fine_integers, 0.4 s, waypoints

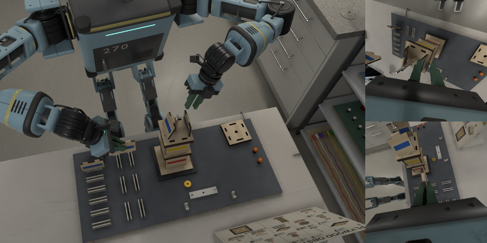R 489 -144 333, 5 56 -83, 99 -11 -1, 5. L 418 123 331, 6 -37 -93, 8 93 -37, 22. Base. Camera 984 -207 1250, -47 25 -84, 38 92 7
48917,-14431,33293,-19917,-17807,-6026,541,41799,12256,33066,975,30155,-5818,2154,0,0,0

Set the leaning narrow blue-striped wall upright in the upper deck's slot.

48948,-14436,33227,-19782,-17894,-5962,0,41477,7199,35450,898,28849,-6953,2154,5,-21,0
